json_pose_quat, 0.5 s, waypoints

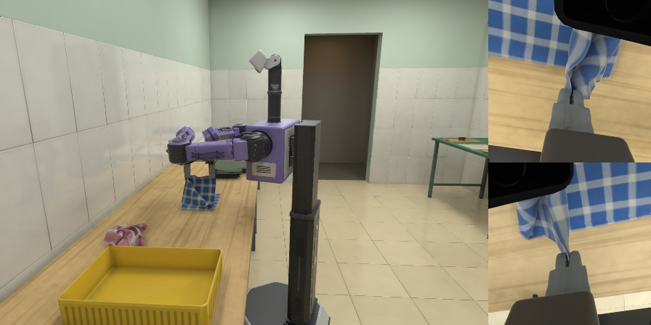R 374 13 162, -1 0 -100, 30 -96 -1, 2. L 498 52 163, 0 1 -100, -30 95 1, 2. Base. Camera -349 1407 616, 35 -90 -24, -93 -36 -1
{"right": {"position": [0.374, 0.013, 0.162], "rotation": [0.002, -0.989, -0.150, 0.003], "gripper": 0.002}, "left": {"position": [0.498, 0.052, 0.163], "rotation": [0.001, 0.151, -0.989, -0.003], "gripper": 0.002}, "base": [0.000, 0.000, 0.000]}

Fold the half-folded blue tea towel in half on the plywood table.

{"right": {"position": [0.397, -0.066, 0.087], "rotation": [0.001, -0.989, -0.150, 0.003], "gripper": 0.003}, "left": {"position": [0.523, -0.027, 0.088], "rotation": [-0.002, 0.151, -0.989, 0.000], "gripper": 0.000}}
